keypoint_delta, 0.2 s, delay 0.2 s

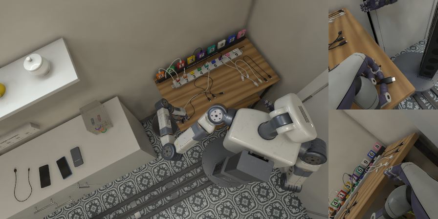R 482 1415 453, -92 -2 40, 40 -1 92, 96, tips 15 -12 123, 21 106 124, 4 106 125, -13 107 122, -28 104 102. L -59 1422 384, 11 90 -42, -97 0 -25, 1, tips 18 -35 105, 19 -58 107, 6 -43 67, -9 -40 59, -21 -40 54. Base. Camera 2256, -13 94 32, 99 13 0

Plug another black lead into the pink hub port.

R501500500r500500500 L606472535499509522491509519t500497499i500504499m500499497r499497498l500499498 B500500500
